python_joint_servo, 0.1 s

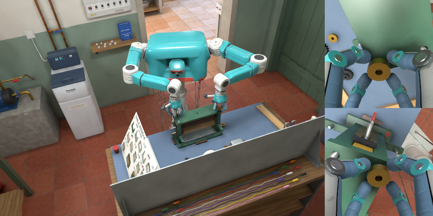R joints 92 23 -78 76 -85 87 74, 476 -16 233, -1 -1 -100, -100 5 1, 32, tips 0 -23 123, 22 0 123, 0 23 123, -23 0 122. L joints 72 63 -64 109 -90 92 -73, 436 256 230, 0 1 -100, -70 -72 -1, 31, tips 0 22 122, 22 0 122, 0 -22 122, -23 0 123. Torso joints 565. Base. Camera 1572 38 1292, -73 -9 -67, -4 100 -8
right.servo_j([1.612, 0.406, -1.354, 1.330, -1.486, 1.525, 1.286])
right.gripper.move(0.032)
right.move_thumb(0.000, -0.023, 0.123)
right.move_index(0.022, 0.000, 0.123)
right.move_middle(0.000, 0.023, 0.123)
right.move_ring(-0.023, 0.000, 0.122)
left.servo_j([1.256, 1.096, -1.113, 1.906, -1.566, 1.598, -1.280])
left.gripper.move(0.031)
left.move_thumb(0.000, 0.022, 0.122)
left.move_index(0.022, 0.000, 0.122)
left.move_middle(0.000, -0.022, 0.122)
left.move_ring(-0.023, 0.000, 0.123)
torso.move(0.565)
base.move(0.000, 0.000, 0.000)

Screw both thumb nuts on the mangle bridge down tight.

right.servo_j([1.605, 0.402, -1.342, 1.325, -1.493, 1.534, 0.765])
right.gripper.move(0.034)
right.move_index(0.023, 0.000, 0.123)
left.servo_j([1.262, 1.102, -1.122, 1.911, -1.561, 1.592, -0.756])
left.gripper.move(0.035)
left.move_thumb(0.000, 0.024, 0.123)
left.move_index(0.024, 0.000, 0.123)
left.move_middle(0.000, -0.024, 0.123)
